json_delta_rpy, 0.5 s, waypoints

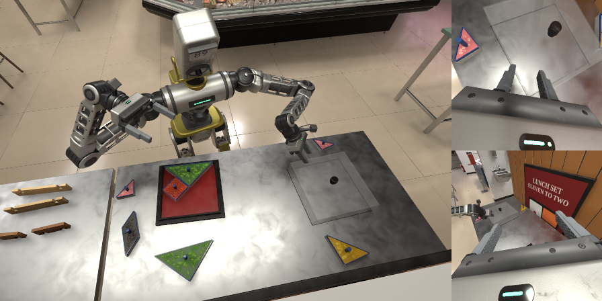R 341 -193 1307, 72 64 -26, 69 -69 20, 110. L 447 352 975, 48 43 -77, 66 -75 0, 44. Base. Camera 811 -177 1782, -54 22 -81, 39 92 -1

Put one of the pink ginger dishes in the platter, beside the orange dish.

{"right": {"position": {"x": 0.1, "y": -0.1, "z": -0.1}}, "left": {"position": {"x": -78.5, "y": 154.5, "z": -30.9}, "rotation": {"roll": 0.1, "pitch": 0.0, "yaw": 24.1}}, "base": {"forward": -0.2, "left": 0.0, "turn_left": 0.0}}
